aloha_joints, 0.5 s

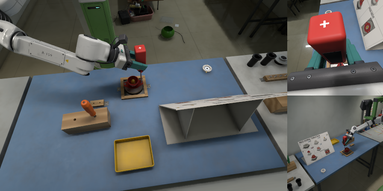R joints 45 72 -117 109 -65 24 -62, 673 276 185, -8 85 -52, 100 9 0, 46. Torso joints 503. Base. Camera 1116 232 638, -52 6 -85, 12 99 -1
[0.789, 1.256, -2.045, 1.900, -1.128, 0.427, -1.088, 0.49, 0.503, 0.000, 0.000, 0.000]

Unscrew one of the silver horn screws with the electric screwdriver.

[0.790, 1.330, -2.009, 1.957, -1.113, 0.427, -1.023, 0.39, 0.503, 0.000, 0.000, 0.000]
